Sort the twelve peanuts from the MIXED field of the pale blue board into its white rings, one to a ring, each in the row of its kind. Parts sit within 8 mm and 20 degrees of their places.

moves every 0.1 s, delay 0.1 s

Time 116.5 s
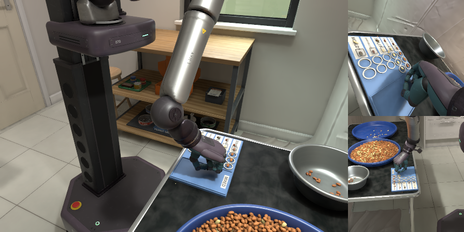C530 R526619376502600500599498511000t517536606i519554608m507544569r490541561l478540556e524500417

Ri500498499
Rt500502500
hold
hold
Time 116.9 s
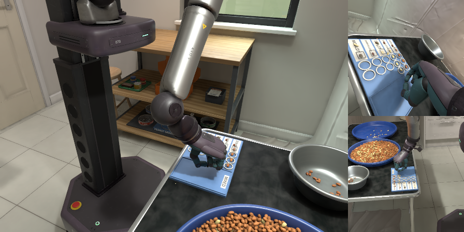C530 R526617376502600500599498511000t517536606i519553608m507544569r490541561l478540556e524498418

R497495510500506499500
R494492523500512499500e505487517
R491491539500520500500e508481529
R489494549500525500500e509481535
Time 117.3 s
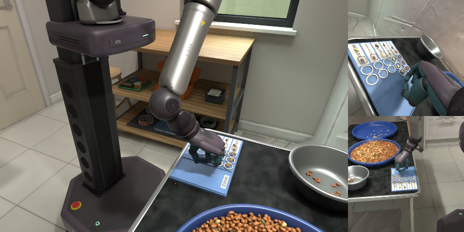C530 R525616380503600500600497503000t517536606i519554608m507544569r490541561l478540556e524496419

R487500555500528500500e510487540
R486506556500528500500
R487510548500524501500
R489512537500519501500
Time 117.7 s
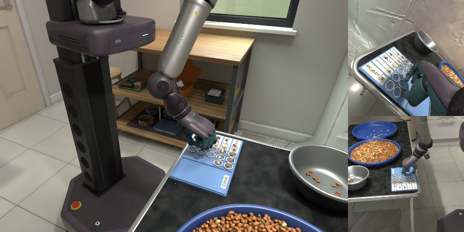C530 R522616398503600499596497472000t517536606i519554608m507544569r490541561l478540556e528492432

R493511522
R495510510500506500500
R498506503
hold
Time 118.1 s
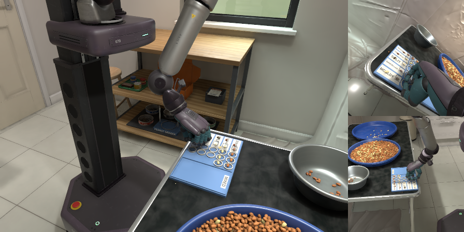C530 R520620405502600499591497460000t517536606i519554608m507544569r490541561l478540556e530494438

hold
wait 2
R499500500500499500500t500501500i500499500
Rt500499500i500501500
R499499500t500496500i500503500
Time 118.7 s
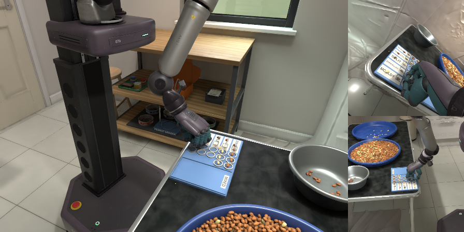C530 R520620405502600499592497460000t517536606i519554608m507544569r490541561l478540556e530495438

R499496500t500494502i499506500
R500492500t500497500i499507500m500500502r500500502l500500502
R506489503500494500500m500499503
R514489506501486501500m500499503r500500502
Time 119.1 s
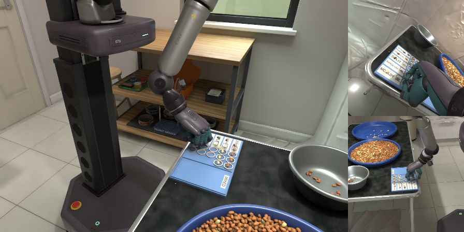C530 R520619405502600499592497460005t517532607i518559608m507544569r490541562l478539556e529494438

R524490510501476502500m500500502r500500502l500500502e498486508
R531493513501469502500m500500502r500500502e499487510
R535497515500465503500e500491512
R536501516500464503500r500499501l501500501e500497509
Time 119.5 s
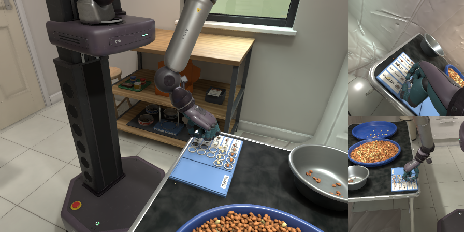C530 R527616408501600500598499481005t517532606i518562608m507543573r490541565l478539559e529489441

R531504514500469502500r500499501e501501507
R523505510500476501500m500501501
R513504506500486501500
R506502503500493500500
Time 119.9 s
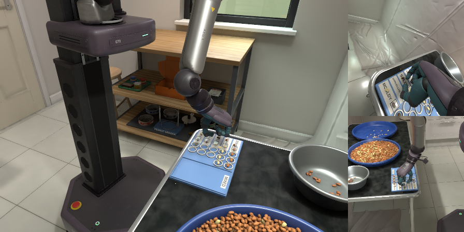C530 R538618413498600499598502520005t517532606i518562608m507543574r490540566l479539559e529489444

hold
hold
hold
hold
hold
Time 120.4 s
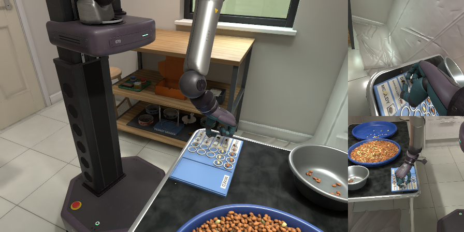C530 R539618414498600499597502524005t517532606i518562608m507544574r490540566l479539559e529489444

R500502502501500497500t500502499i500498499m500500499
R501504503502500495500m500500497r500501498l500500498
R501507503501500495500m499500500r500501500l500499500
R500508502t500500501i500500501r500500501l500500501
R499507501m500500502l500500501
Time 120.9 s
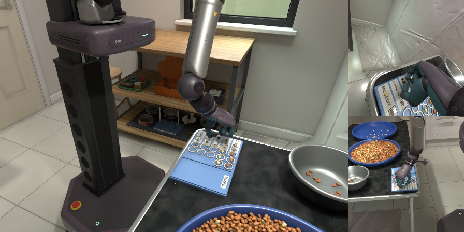C530 R540619415501600501597498524003t517534605i518560607m506544572r490541565l479539558e530491442

R499505500
hold
hold
hold
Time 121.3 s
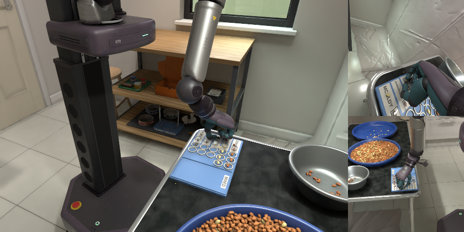C530 R540621415503600500597497524003t517534607i518560608m506544574r490540566l479539560e530493442

hold
hold
Rt500504500i500495500
R499499499500499500500
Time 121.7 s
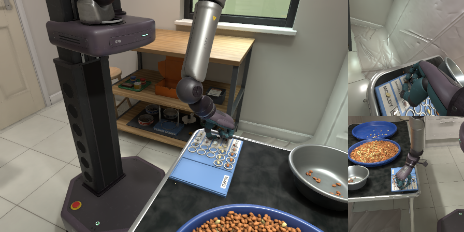C530 R540621415503600500597497524003t517534606i518560608m506544574r490540566l479539560e530493442

Rt500504500i501495500
Ri501495500
Rt500498499i500499499
Rt500499498i500498498m500500498r500500498l500500498
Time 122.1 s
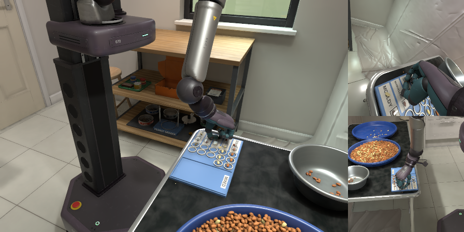C530 R540621415502600500597498525000t517537607i519555609m507544574r490540566l479539560e530493442

Rm500500497r500500497
Rt500502499i500498499m500500497l501500497
Ri500498500m500500497r500500497
Rm500500497l500501498
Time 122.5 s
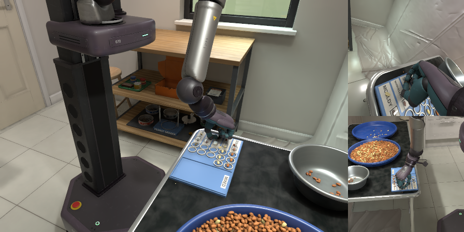C530 R540621415502600500597498525000t517536605i519554607m507544571r490540563l479539557e530493442

R499497500r499501498
R499494500
R499490500
R499487500
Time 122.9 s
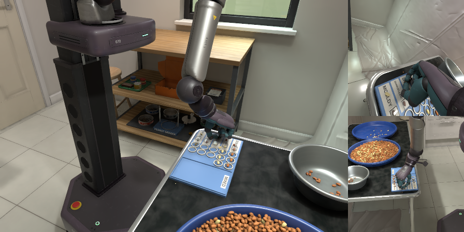C530 R540621415502600500597498525000t517536605i519554608m507544569r490541561l478540555e530493442

R499489500
hold
hold
hold
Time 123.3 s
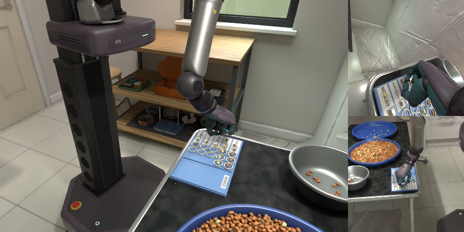C530 R540617415503600500597497525000t517536605i519554608m507544569r490541561l478540555e529489442

hold
R490496494500507500500
R480493487500515500500e498496493
R468491478500525500500e498495490
R461493473500532499500t500501500i500498499e498498485
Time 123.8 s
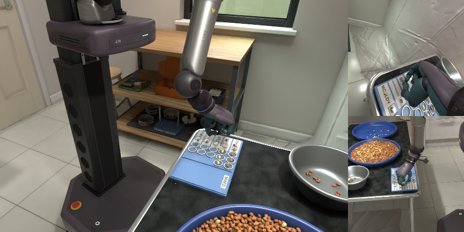C530 R536616412502600500599498515000t517536605i519554608m507544569r490541561l478540555e529488441

R456500470500536499500e498507479
R455506469500536500500e498512476
R460510474500531500500t500502500e499516479
R469511480500524500500
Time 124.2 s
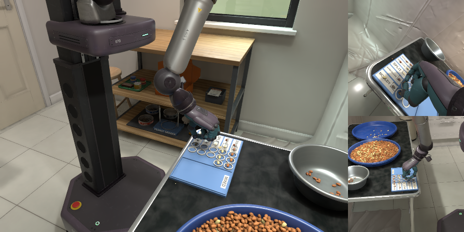C530 R523616403503600499597497476000t517536606i519554608m507544569r490541561l478540555e528491433

R481511488500515500500
R491510494
hold
hold
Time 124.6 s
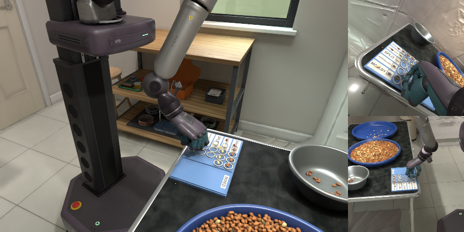C530 R517620399503600499591497460000t517536606i519554608m507544569r490541561l478540555e528495430

hold
hold
hold
R499500500500499500500t500501500i500499500
Rt500499500i500501500
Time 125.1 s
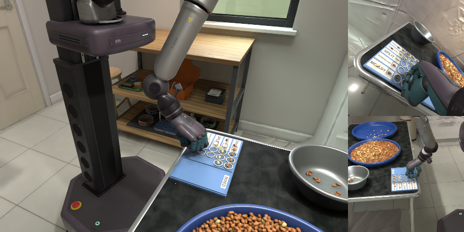C530 R517620399502600499591497460000t517536606i519554608m507544569r490541561l478540555e528495430

R499499500t500496500i500503500
R499495500t500495501i499505500
R500491501500501500500t500498500i499506500m500500501r500500501l500500501
R509488505500502500500m500500502r500500502l500500502
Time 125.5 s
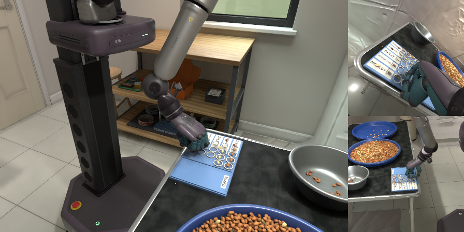C530 R517619399502600499592497460003t517532607i518558608m507544569r490541561l478540556e528494431

R521487510500503500500
R535488516500504500500m500500502r500500502l500500502
R545491521500505500500m500500502r500500502e500476535
R551497524500506500500m500500502r500500502e501482539
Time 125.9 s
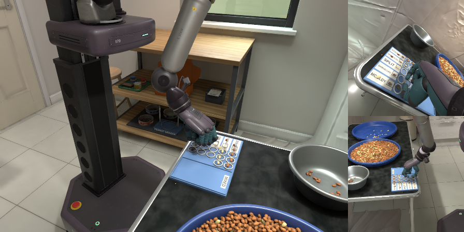C530 R524616402502600499590497457004t517533606i518561608m507544571r490541564l478540558e528488435

R552502525500506500500m499500502e501490539
R544506522500505500500m499500502r500500501
R533508516500504500500l501499501
R520506510m500500501
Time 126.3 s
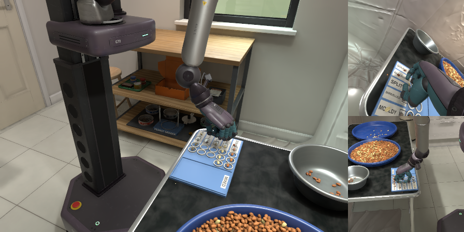C530 R541617409502600499587498451004t517533606i518561608m506543573r490541565l478540558e528484447

hold
hold
hold
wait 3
R501502501
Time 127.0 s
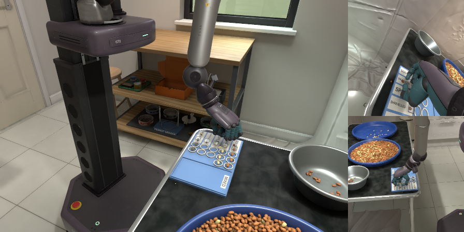C530 R545618411502600499587498450004t517533606i518561608m506543574r490541566l479539559e529485450

R503504502
R503507502
R502508501
R500507500
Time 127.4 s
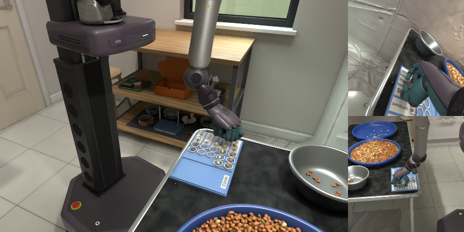C530 R546620412502600499587498450004t517533606i518561608m506543574r490541566l479539559e529487451

R499505500
hold
hold
hold
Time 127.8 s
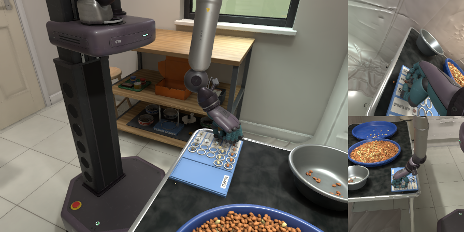C530 R546621412502600499587498450004t517533606i518561608m506543574r490541566l479539559e529488451

Rt501500500
hold
hold
R499499500500501499500t500504500i500495500
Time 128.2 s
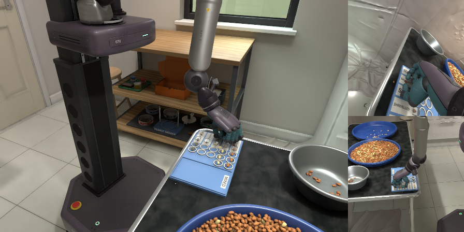C530 R546621412502600499587498450004t518533606i518561608m506543574r490541566l479539559e529488451

hold
Rt500504500i501495500
Ri501495500
Ri501495500
